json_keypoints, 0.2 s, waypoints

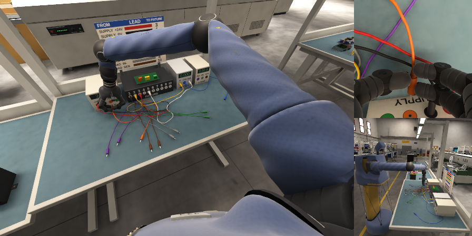R 815 208 50, 2 26 -97, -16 95 25, 3, tips 0 -14 159, 15 9 160, -15 13 161. Base. Head -15 48. Camera 135 -22 640, 64 -17 -75, -26 -97 0
{"arm": {"points": [812.6, 176.8, 166.1, 817.0, 197.3, 47.4, 813.4, 219.0, 53.2], "thumb": [0.0, -14.3, 158.8], "index": [15.2, 8.9, 160.4], "middle": [-15.2, 13.0, 160.9]}, "base": [0.0, 0.0, 0.000], "head": [-0.260, 0.837]}

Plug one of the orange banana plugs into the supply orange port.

{"arm": {"points": [812.1, 176.3, 166.6, 816.3, 197.9, 48.2, 813.1, 217.0, 53.2], "thumb": [0.0, 3.7, 146.6], "index": [15.2, -4.9, 151.0], "middle": [-15.2, -4.0, 151.2]}}
